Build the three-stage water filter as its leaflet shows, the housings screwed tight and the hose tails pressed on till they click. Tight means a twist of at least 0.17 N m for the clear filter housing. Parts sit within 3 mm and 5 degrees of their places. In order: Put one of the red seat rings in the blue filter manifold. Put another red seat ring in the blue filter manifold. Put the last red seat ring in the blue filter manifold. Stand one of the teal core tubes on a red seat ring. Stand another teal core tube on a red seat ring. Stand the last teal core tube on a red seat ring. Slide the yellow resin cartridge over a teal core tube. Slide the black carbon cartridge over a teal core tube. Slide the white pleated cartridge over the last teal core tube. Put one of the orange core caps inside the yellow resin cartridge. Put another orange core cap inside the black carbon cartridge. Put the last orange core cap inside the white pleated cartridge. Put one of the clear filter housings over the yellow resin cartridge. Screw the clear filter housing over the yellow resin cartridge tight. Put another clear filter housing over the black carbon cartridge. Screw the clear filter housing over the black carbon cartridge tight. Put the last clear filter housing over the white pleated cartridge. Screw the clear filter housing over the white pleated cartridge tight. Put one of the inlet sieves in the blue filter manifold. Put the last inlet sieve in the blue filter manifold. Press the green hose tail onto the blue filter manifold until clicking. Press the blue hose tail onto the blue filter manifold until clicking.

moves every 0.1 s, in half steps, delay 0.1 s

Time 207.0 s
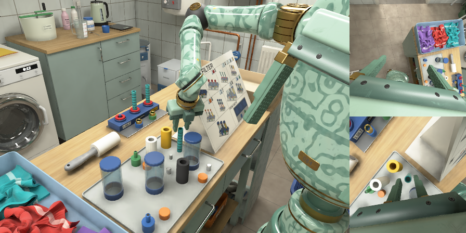C531 R508632437491595530595500531032e522547484 L529548301459591490450487585110e606512261

R502514500
R502504500
hold
R500498500500500500482
hold
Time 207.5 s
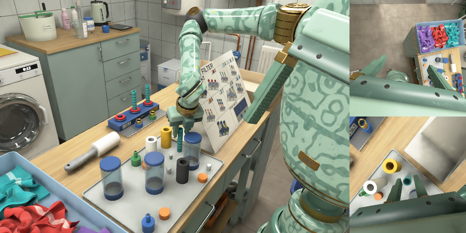C531 R508635437491595529595500531018e521548483 L529548301459591490450487585110e606512261

hold
hold
R500500500500500500494
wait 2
R500484500
R500464500
R498436500
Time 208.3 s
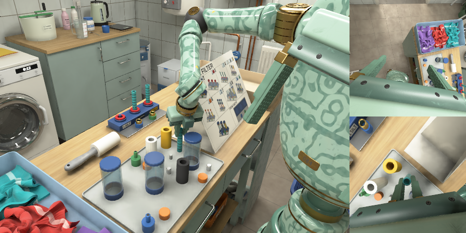C531 R508633437491595529595500531018e522547484 L529548301459591490450487585110e606512261

R494414502
R480402509
R463410520
R437440531
R416474544
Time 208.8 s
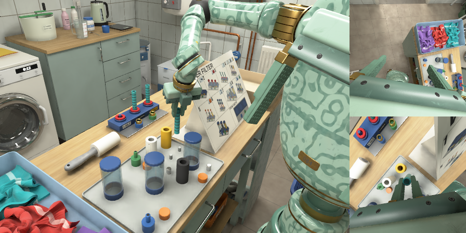C531 R503611439490595529595500531018e526538490 L529548301459591490450487585110e606512261

R406500552
R406510558
R411514562
R415514566
R415514570
